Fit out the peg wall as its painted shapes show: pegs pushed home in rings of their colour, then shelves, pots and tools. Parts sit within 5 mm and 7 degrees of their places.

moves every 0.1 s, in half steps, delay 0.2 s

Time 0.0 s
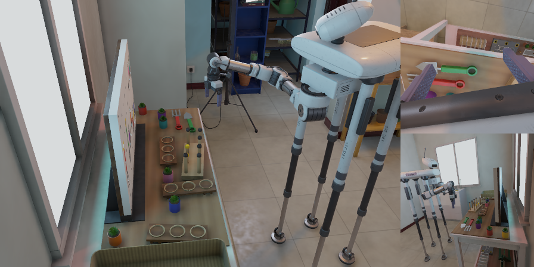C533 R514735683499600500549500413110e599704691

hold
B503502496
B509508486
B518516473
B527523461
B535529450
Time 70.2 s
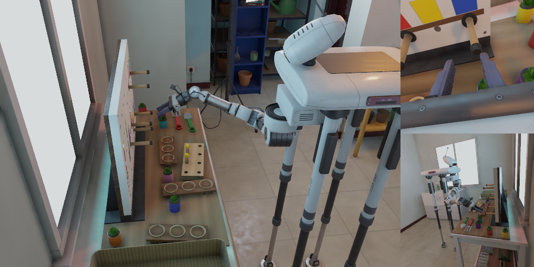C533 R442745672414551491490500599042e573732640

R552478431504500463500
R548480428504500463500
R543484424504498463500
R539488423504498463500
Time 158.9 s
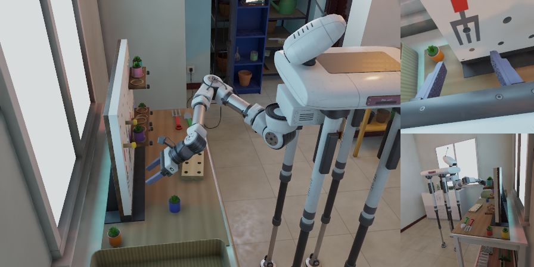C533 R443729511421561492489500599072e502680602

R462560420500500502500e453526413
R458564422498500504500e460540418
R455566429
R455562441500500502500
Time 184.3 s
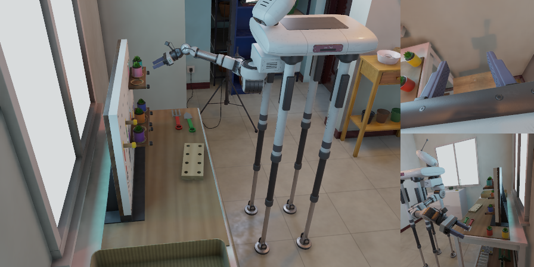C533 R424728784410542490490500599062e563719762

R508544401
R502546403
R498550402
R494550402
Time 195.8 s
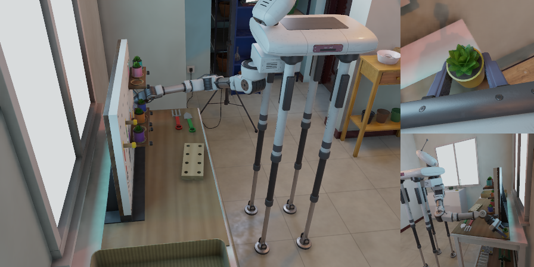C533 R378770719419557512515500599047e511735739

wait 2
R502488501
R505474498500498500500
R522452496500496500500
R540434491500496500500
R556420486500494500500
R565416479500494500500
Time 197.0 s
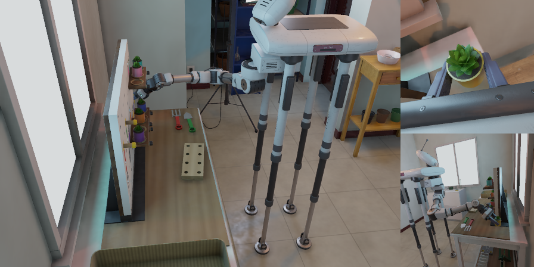C533 R396745713418557508509500600047e523725751

R571432449500492500500
R573436441500492500500
R571442431501492498500
R568450424501492498500
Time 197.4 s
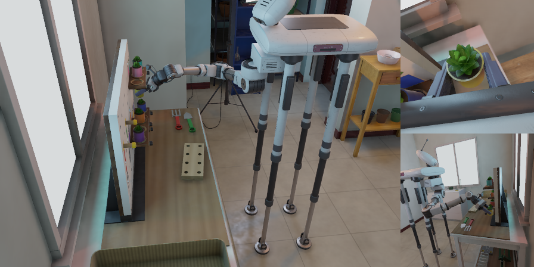C533 R411730703418557503504500600047e528719754

R561462415500492500500e483468498
R553474406498492499500
R539492397498490499500
R523510393500490500500
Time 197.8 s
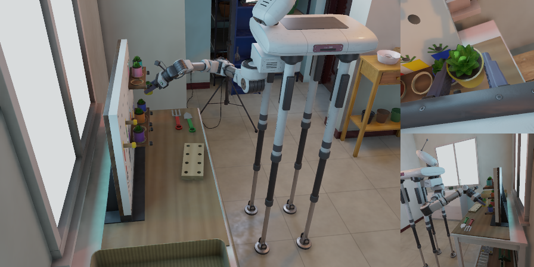C533 R425720686418557499499500600047e525713754

R499534401500490500500
R474552415500490500500
R456558437
R448554460500496500500
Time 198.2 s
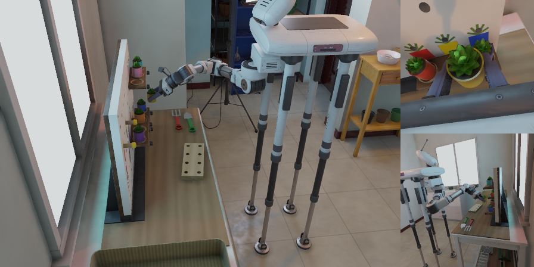C533 R427726662419558492491500600047e511715745

R458540481
R472524493
hold
R497502501
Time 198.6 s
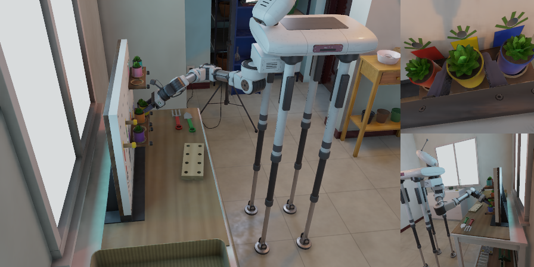C533 R418735656419558491489500599047e505719740

hold
hold
R494508499498500504500
R490518497497500505500
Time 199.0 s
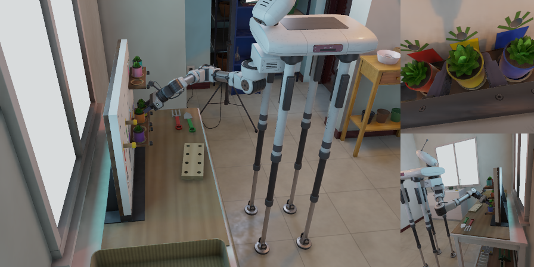C533 R417736656419558491489500599047e505720740

R492522498
R496518500499500502515e504506502
R499512502
hold
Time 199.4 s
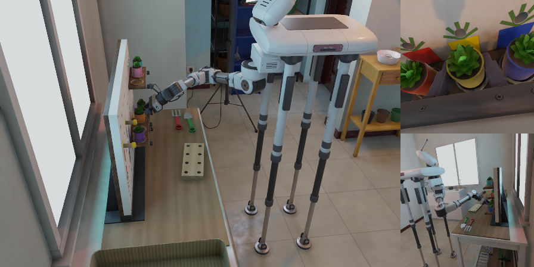C533 R416740656417555490489501599047e506723740

R500502500
hold
hold
hold
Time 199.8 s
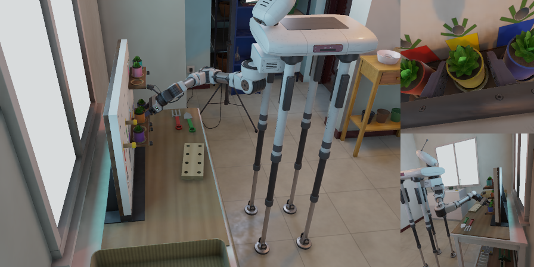C533 R416740656417555490489501599062e506723740

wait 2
R511492501
R521482502
R538468506503498499500
R550460508506496496500
R544474507511486492500
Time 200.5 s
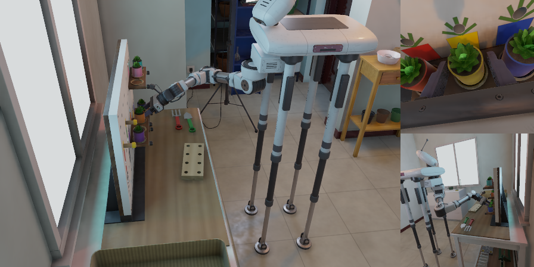C533 R419738656417555490489501599062e508721742

R531492509516478486500
R528502512520472483500
R530504515522472484500
R533506519522472484500
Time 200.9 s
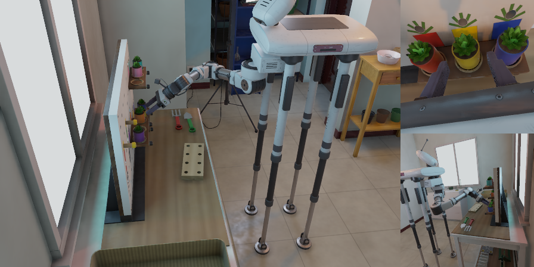C533 R428733658423562486476493597062e512713746

R535510520522472482484
R537512521522472482500
R536514523520472483500
R535514524520472483500
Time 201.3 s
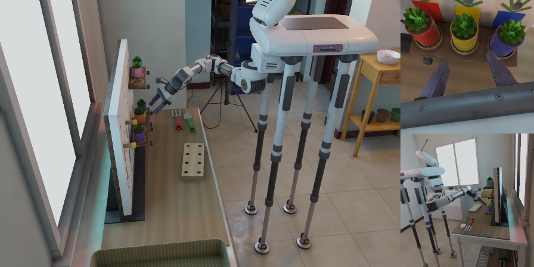C533 R435735662435574482455481587062e517704750

R535516524522472482500
R535518524522474482500
R535520524522474484500
R534522526522472484500
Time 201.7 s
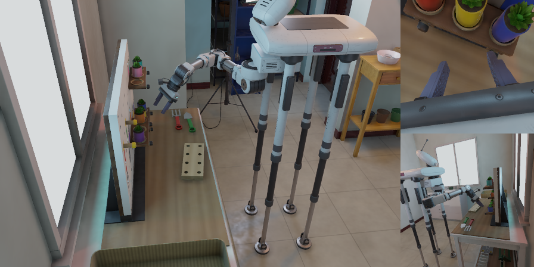C533 R443738667449584483435475572062e522699753

R534524526522472482500
R532524525522472482500
R532526525520472483500
R529528526520474483500
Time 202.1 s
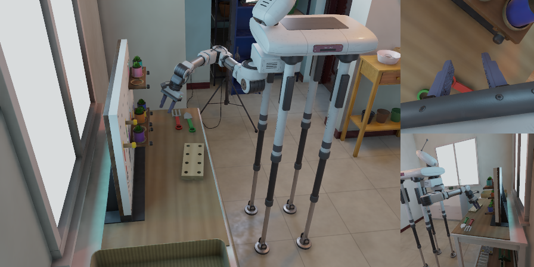C533 R450743673463592488419474552046e523694754

R527528527522474484500
R527528527522472484500
R526528524522472484500
R526530524522472482500
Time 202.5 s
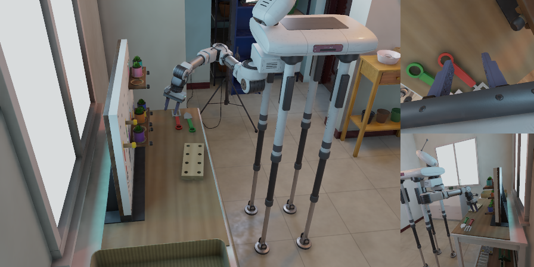C533 R457749678476597497407478530046e524691753

R521532524522472482500
R520530523522474484500
R519528521522474484500
R513524518519476485500
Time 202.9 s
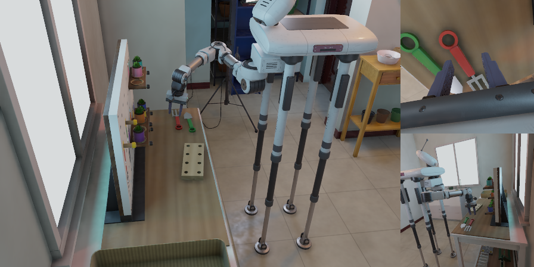C533 R462756684488599509401487507046e520688751

R509518513517478488500
R504510509512484490500
R503506504507490495500
R502502501504496497500
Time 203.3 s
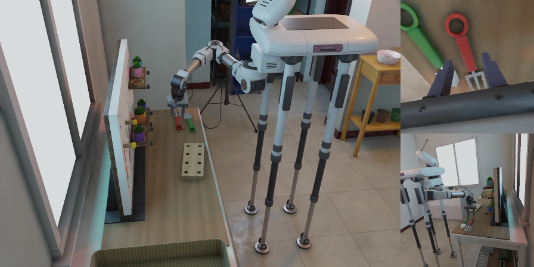C533 R465761687495598521401498488046e516686748

hold
hold
hold
R499510502
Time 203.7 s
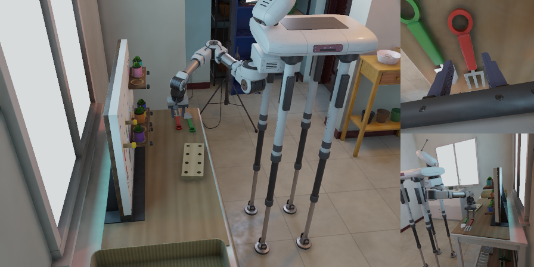C533 R465761688497597523401500485046e515686748

R498524504497502501500
R497542505
R499552506
R500544504
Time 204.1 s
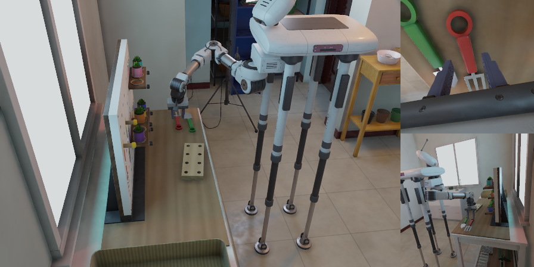C533 R465766688497598522401500486046e515689748

R500530500498500499460
R500516500498500499460
R500508500500500500460
R500502500500500500460
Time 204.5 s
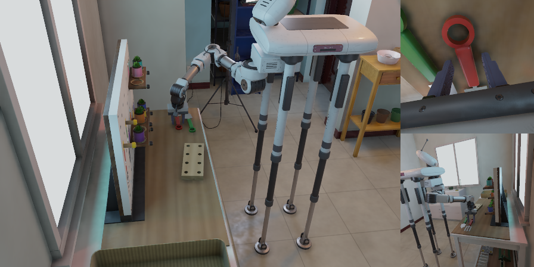C533 R465773689497598521401500486036e515693748

R500500500500500500472
hold
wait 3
R500488500
R500476496499502502500
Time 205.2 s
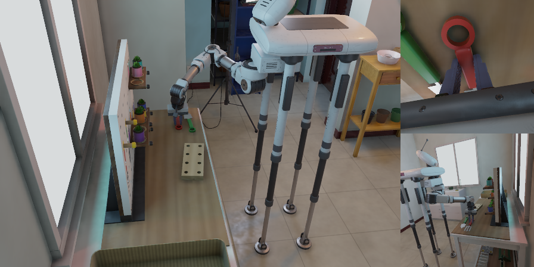C533 R465774689497598521401500486021e515693748

R496464478493506505500
R489454456488512510500
R485448432482518513500
R483446415478520518500e481504488
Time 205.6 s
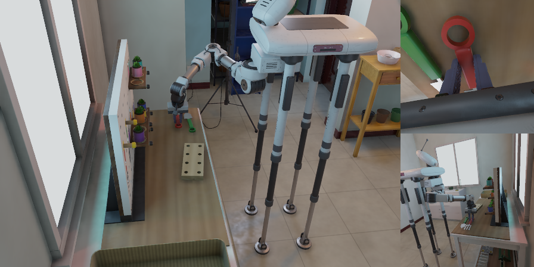C533 R464768686495598518401497490021e515690748

R483446406478520518500e472506481
R485448402478520518500
R486450399478520518500
R486452399478520518500
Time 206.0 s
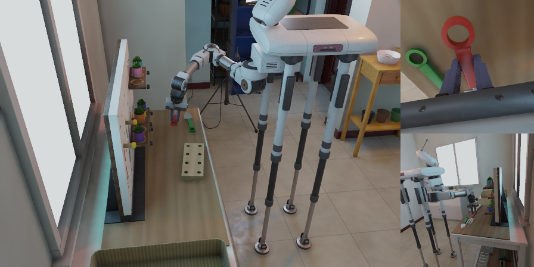C533 R460756667485599504401484506021e509691744

R488454400478520518500
R489456398478520518500
R490458396478520518500
R492458397478520518500
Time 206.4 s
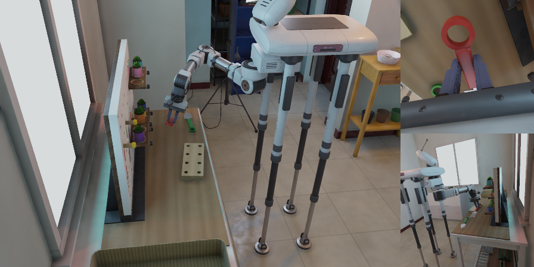C533 R457746645471595491407474525021e499689735

R492460397478520518500e451498437
R493462395478522518500
R493462395475522519500
R493462395475522519500
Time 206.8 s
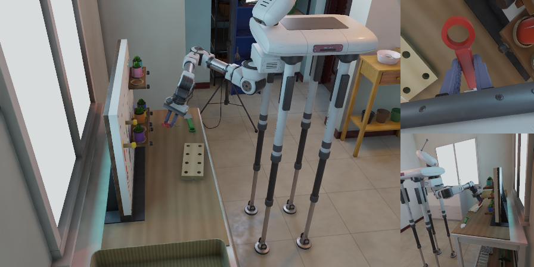C533 R455737622457588482416468543021e488688720

R494466396477522520500
R494466396477522520500
R494466396475520519500
R494468398475522519500
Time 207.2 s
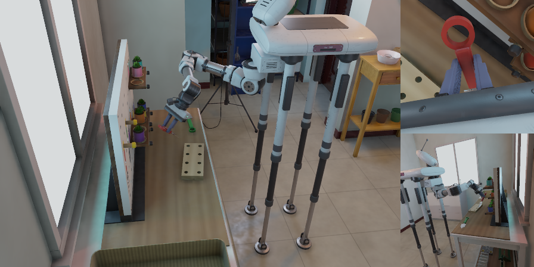C533 R454729599442577475429467562021e479685701

R492468397477522520500
R492468397477522520500
R492468397477522520500
R489468398477520520500
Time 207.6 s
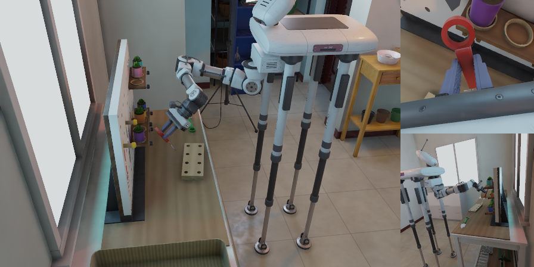C533 R452722576427563473445471579021e475685677

R486470399477520520500
R484468400475522519500
R484468400478522518500e531492386
R481468401478522518500e542482387
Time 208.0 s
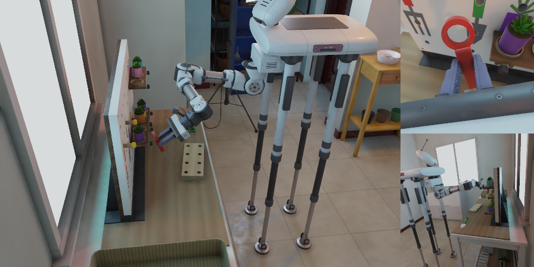C533 R449714551414546477465481592021e478685652

R477464403477520520500e549486390
R476464407478520518500e558488395
R473468417481518515500e561496403
R474470428485512512500e558498417
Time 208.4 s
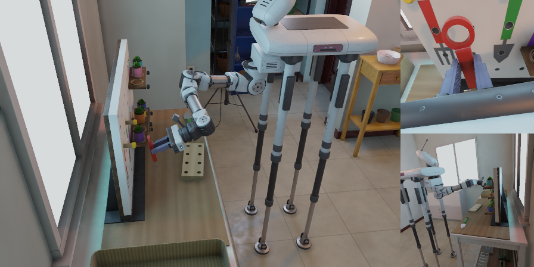C533 R445708532407532484481492598021e488682628

R480480452492506507500e543496446
R485488472e526494471
R489496490
hold
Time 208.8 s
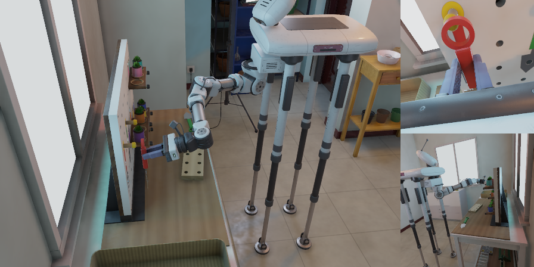C533 R441702519403524489489500599021e498682614

hold
hold
R492500498
R484500496497500501500
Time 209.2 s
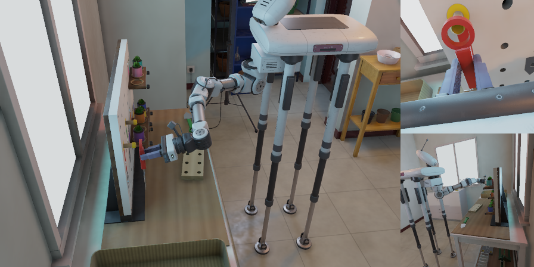C533 R440702518404524489489500599021e498682614

R475502496
R467502494
R462500494
R462500494
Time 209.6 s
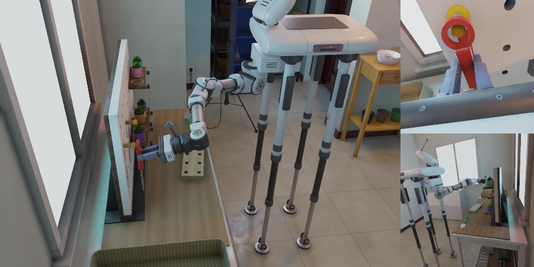C533 R435703517403524489489501599021e499683613

R472504497
R483508498500500500525
R492506498
hold
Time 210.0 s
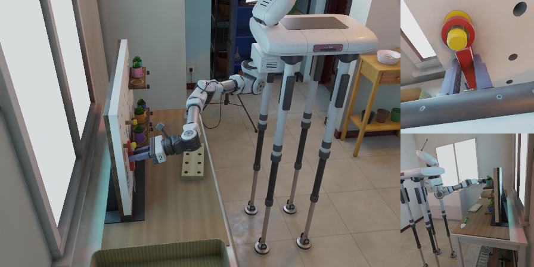C533 R428703516403524489489501599021e500686611

R500502500
hold
hold
hold
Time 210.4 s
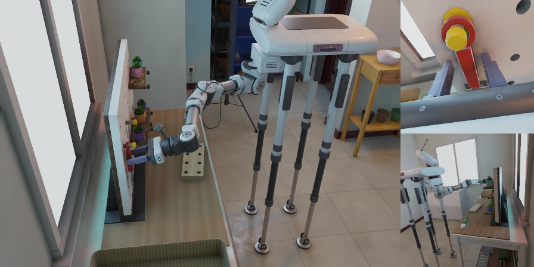C533 R428704516403524489489501599046e500686611

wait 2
R513498502
R524498506500498500500
R539502520503496499500
R548508538507494495500
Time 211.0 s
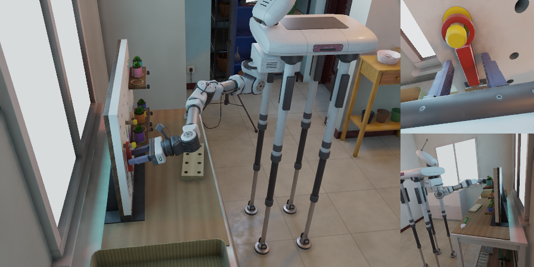C533 R431704516404524488488501599046e499685613

R548518560514488489500
R543526578521482486500
R539532592524480483500
R536532597525480481500e461462608
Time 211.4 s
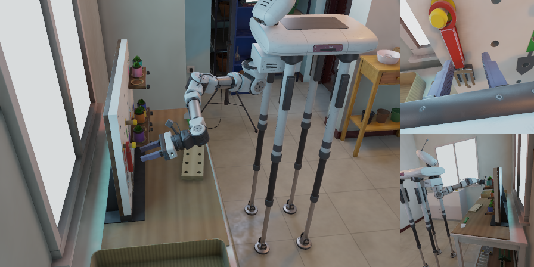C533 R441707528407531482479493597046e489678628

R533532598525478481500
R532532600526478480500e468488612
R531532599526478480500e469510610
R528532599525478481500
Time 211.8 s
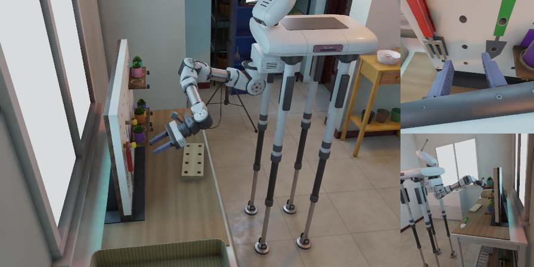C533 R449714550415547475462479590046e481672652

R528530599525478481500
R527528601525478481500e493510606
R525530600525478481500e494530605
R523532601525478481500e504522603
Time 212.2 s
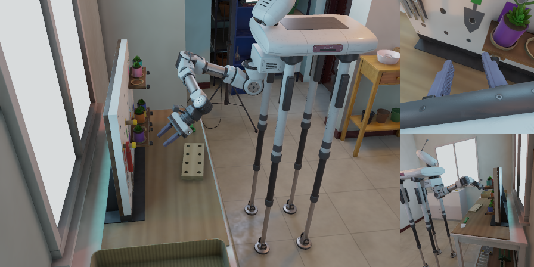C533 R455720571427563472444470577046e478674675

R523532601525478481500
R523530601525478481500
R521530600525478481500
R521532600525478481500
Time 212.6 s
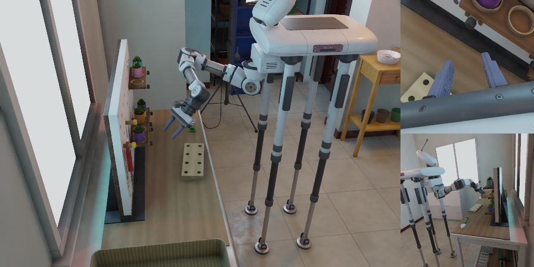C533 R460727593441576474428465561046e481676697

R523532601525478481500
R522532603525478481500
R522532603525478481500
R523534604525478481500
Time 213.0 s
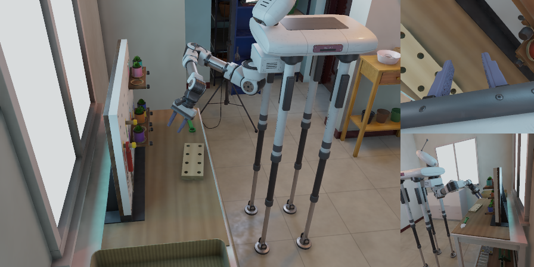C533 R465734615456587480415466541046e489678717

R523536604525480481500
R524538602525480481500
R526538603525478481500
R526540603524478483500
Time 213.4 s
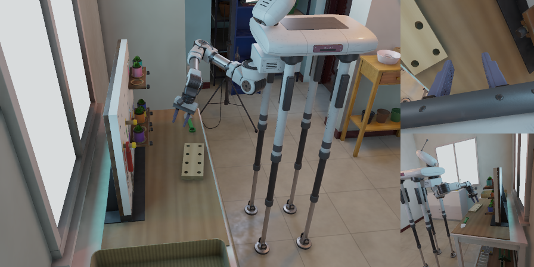C533 R470742638471595491406473521046e499679732

R526540603524478483500
R527542601525478481500e546508541
R529542598525478481500e543508535
R529542593524480483500
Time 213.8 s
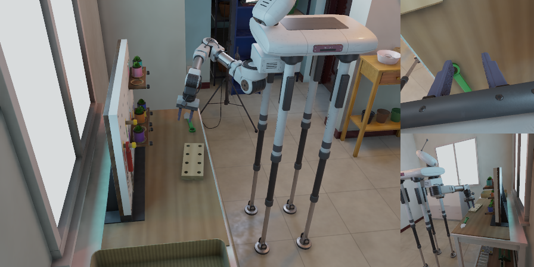C533 R476751660484599505401484500046e511681743

R524538580523482485500
R519532564520484488500
R514524543513488491500
R510516525508492493500
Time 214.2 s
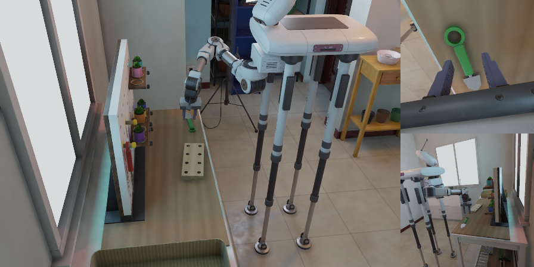C533 R482759678493598519401496484046e518681748

R505508512
hold
R500500500502500501500
hold
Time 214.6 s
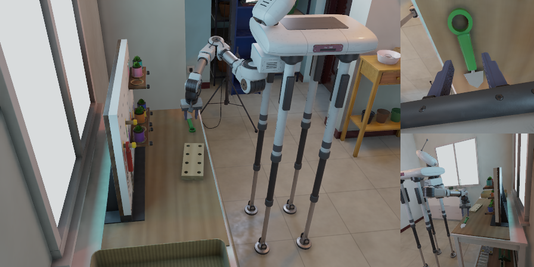C533 R483761681496597522402500481046e519681748

hold
R499510502
R498522504498502499500
R498540504
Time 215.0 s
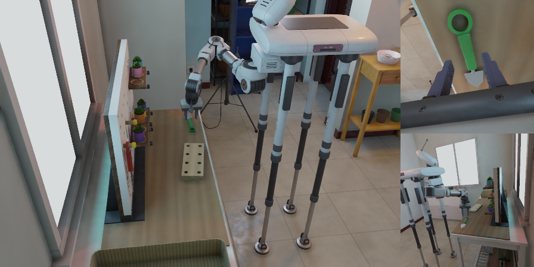C533 R483762681495597523402500481046e518681748

R497552505497500501500
R498546504
R500530500500500500460
R501516498500500500460
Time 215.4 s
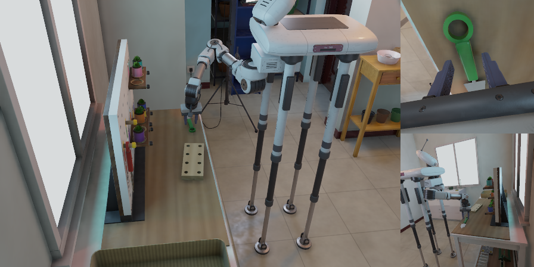C533 R483772682496598522402500481046e517686749

R500506500500500500460
hold
R500500500500500500460
R500500500500500500470
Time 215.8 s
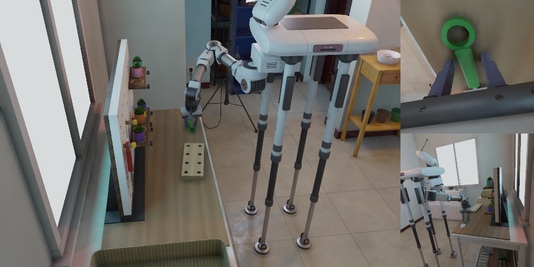C533 R483774682496597522402500481030e517687749

hold
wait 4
R500490500
R498476495
R495460475496504503500
